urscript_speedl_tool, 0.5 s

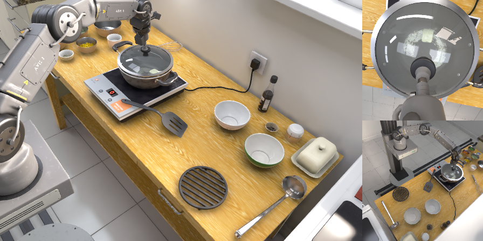R -94 679 1077, 11 97 20, 92 -2 -39, 0. Base. Camera 896, 6 71 70, 100 -8 0

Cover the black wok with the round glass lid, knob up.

speedl(in_tool([-0.003, 0.000, 0.019, 0.00, 0.00, 0.00]), a=5)
rq_move(255)
set_base([0.000, 0.000, 0.000])
